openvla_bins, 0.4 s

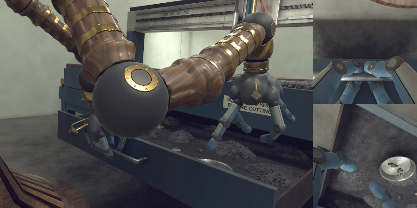R 268 88 730, 10 94 32, -44 -25 86, 38, tips 0 -32 167, 144 0 159, 0 25 161, -142 0 162. L -161 177 947, 16 91 37, -99 16 3, 1, tips 0 8 174, 7 -3 176, -3 -12 178, -12 -3 178. Camera 386, 7 -99 -15

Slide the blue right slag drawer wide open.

128 128 128 128 128 128 50 128 131 126 128 128 128 128 128 128 128 128 128 107 130 106 126 128 131 0 128 139 136 143 128 141 128 112 142 112 128 141
